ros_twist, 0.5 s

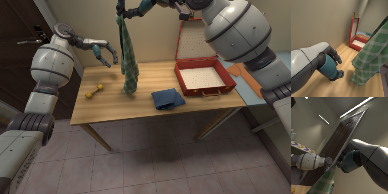R 716 18 425, 26 69 -67, 24 63 74, 0, tips 20 57 150, 28 70 154, 6 63 151. L 797 128 157, -47 -47 -75, -72 70 1, 29, tips 21 -33 153, 30 -83 155, 6 -83 154. Base. Head -6 54. Camera 210 -8 599, 59 -6 -81, -10 -99 0

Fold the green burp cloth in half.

right_twist: {linear: {x: -0.034, y: 0.009, z: 0.002}, angular: {x: 0.01, y: -0.01, z: 0.45}}
right_gripper: {position: 0.000}
right_thumb: {thumb_x: 0.000, thumb_y: 0.000, thumb_z: 0.000}
right_index: {index_x: 0.000, index_y: 0.000, index_z: 0.000}
right_middle: {middle_x: 0.000, middle_y: -0.002, middle_z: -0.001}
left_twist: {linear: {x: -0.012, y: -0.018, z: -0.006}, angular: {x: 0.06, y: -0.06, z: -0.22}}
left_gripper: {position: 0.030}
left_thumb: {thumb_x: 0.000, thumb_y: 0.000, thumb_z: 0.000}
left_index: {index_x: 0.000, index_y: 0.000, index_z: 0.000}
left_middle: {middle_x: 0.000, middle_y: 0.000, middle_z: 0.000}
cmd_vel: {linear: {x: 0.000, y: 0.000}, angular: {z: 0.000}}
head: {pan: 0.00, tilt: 0.00}
